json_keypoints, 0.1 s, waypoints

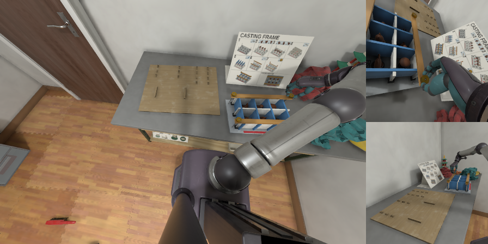R 532 -389 119, -1 0 -100, 46 89 0, 20, tips 14 29 124, 24 64 125, 6 64 125, -10 40 60, -21 40 54. Base. Camera 5 160 672, 44 6 -90, 14 -99 0
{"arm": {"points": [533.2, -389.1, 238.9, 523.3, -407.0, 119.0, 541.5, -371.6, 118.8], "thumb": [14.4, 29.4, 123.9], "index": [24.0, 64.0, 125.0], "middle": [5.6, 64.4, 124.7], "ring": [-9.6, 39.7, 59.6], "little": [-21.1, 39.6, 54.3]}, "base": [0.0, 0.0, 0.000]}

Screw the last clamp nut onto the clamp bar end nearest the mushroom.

{"arm": {"points": [531.1, -387.7, 239.5, 518.7, -392.3, 119.5, 543.3, -384.5, 119.5], "thumb": [16.1, 40.1, 121.0], "index": [23.1, 60.7, 124.2], "middle": [5.8, 60.3, 123.3], "ring": [-9.7, 40.3, 57.9], "little": [-21.0, 40.6, 52.6]}, "base": [0.1, -0.8, 0.000]}
